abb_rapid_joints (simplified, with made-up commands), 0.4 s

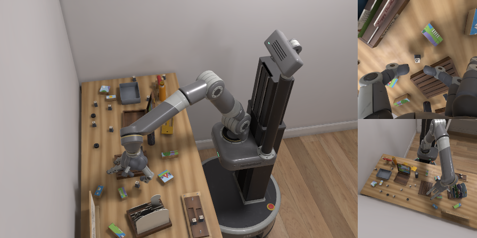R joints -27 26 -4 82 -23 85 33, 599 242 65, 0 0 -100, 82 -57 0, 31, tips 0 -30 158, 30 125 157, 0 24 160, -30 124 157. Torso joints 513. Base. Camera 613 1255 1433, -14 -69 -71, -98 19 1
MoveAbsJ [-27.0,26.3,-4.0,82.3,-22.8,85.2,33.1], v10, fine, tool0;
g_MoveTo 31.4;
Set_thumb [0.0,-30.5,158.4];
Set_index [30.3,124.8,156.9];
Set_middle [0.0,24.2,160.1];
Set_ring [-30.3,124.4,156.8];
Set_torso [513.4];
Set_base [0.0,0.0,0.0];

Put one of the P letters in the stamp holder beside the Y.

MoveAbsJ [-26.8,26.6,-3.6,82.6,-22.7,84.3,31.8], v20, fine, tool0;
g_MoveTo 23.5;
Set_thumb [0.0,-26.3,157.6];
Set_index [30.3,124.7,157.0];
Set_middle [0.0,21.1,159.1];
Set_ring [-30.3,124.3,157.4];
